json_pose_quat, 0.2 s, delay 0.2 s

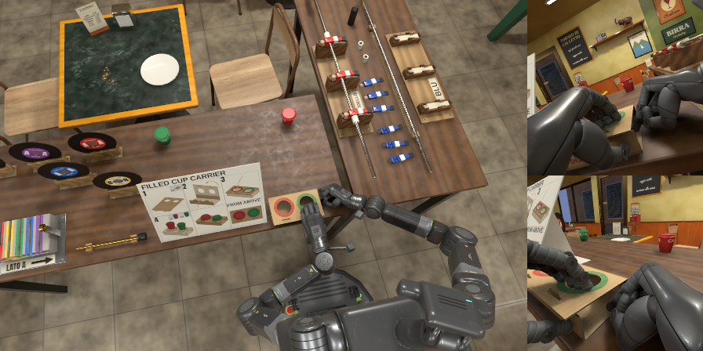R 475 29 10, 2 76 -65, 88 30 37, 0, tips 21 44 80, 17 47 124, 6 43 75, -10 40 66, -22 39 60. L 426 54 40, 66 -18 -73, -75 -19 -64, 36, tips 15 -21 124, 21 -72 126, 4 -71 125, -12 -73 122, -27 -75 109. Base. Camera 120 331 1357, 35 -7 -93, -19 -98 1
{"right": {"position": [0.475, 0.029, 0.010], "rotation": [0.208, -0.469, -0.778, -0.362], "gripper": 0.000, "thumb": [0.021, 0.044, 0.080], "index": [0.017, 0.047, 0.124], "middle": [0.006, 0.043, 0.075], "ring": [-0.010, 0.040, 0.066], "little": [-0.022, 0.039, 0.060]}, "left": {"position": [0.426, 0.054, 0.040], "rotation": [0.163, -0.697, 0.614, -0.332], "gripper": 0.036, "thumb": [0.015, -0.021, 0.124], "index": [0.021, -0.072, 0.126], "middle": [0.004, -0.071, 0.125], "ring": [-0.012, -0.073, 0.122], "little": [-0.027, -0.075, 0.109]}, "base": [0.000, 0.000, 0.000]}

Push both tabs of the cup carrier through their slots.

{"right": {"position": [0.474, 0.029, 0.002], "rotation": [0.209, -0.471, -0.780, -0.356], "index": [0.016, 0.049, 0.125]}, "left": {"position": [0.427, 0.055, 0.036], "rotation": [0.136, -0.697, 0.624, -0.327], "gripper": 0.035, "thumb": [0.014, -0.022, 0.124], "index": [0.020, -0.072, 0.126], "middle": [0.004, -0.071, 0.126]}}
